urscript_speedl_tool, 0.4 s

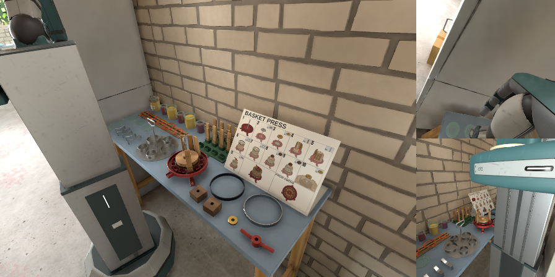R -755 372 1204, 3 99 -12, -27 12 96, 11, tips 15 29 125, 15 65 125, 6 44 74. Base. Camera 1535, -4 55 84, 100 7 0

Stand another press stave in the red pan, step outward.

speedl(in_tool([-0.002, 0.000, 0.000, 0.00, 0.00, 0.00]), a=5)
rq_move(227)
set_thumb([0.000, 0.000, 0.000])
set_index([0.000, 0.000, 0.000])
set_middle([0.000, 0.000, 0.000])
set_base([0.004, 0.000, -0.329])
